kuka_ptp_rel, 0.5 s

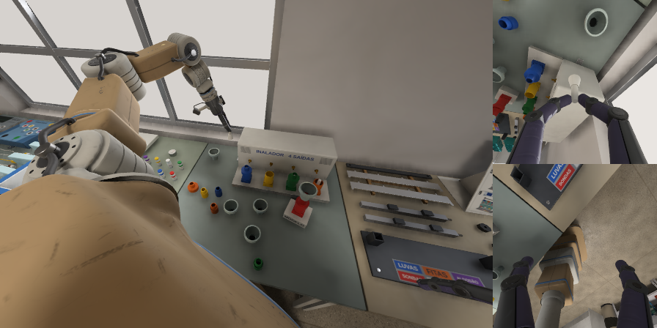R joints 137 18 -137 115 -44 33 -73, 337 -196 236, -10 2 -99, -27 -96 0, 126, tips 0 -74 146, 0 74 147. L joints 107 75 -98 74 -79 12 -29, 421 554 222, 33 -18 -93, 48 88 1, 7, tips 0 12 145, 0 -12 146. Torso joints 560. Base. Head 48 45. Camera 73 62 611, 47 52 -72, 74 -67 0

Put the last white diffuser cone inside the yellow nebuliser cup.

R: PTP_REL {A1 -0.08, A2 -0.10, A3 -0.02, A4 -0.20, A5 0.00, A6 0.09, A7 -0.07}
L: PTP_REL {A1 -5.30, A2 1.48, A3 4.96, A4 33.07, A5 4.21, A6 -11.04, A7 36.76}
L: GRIP(0.0)
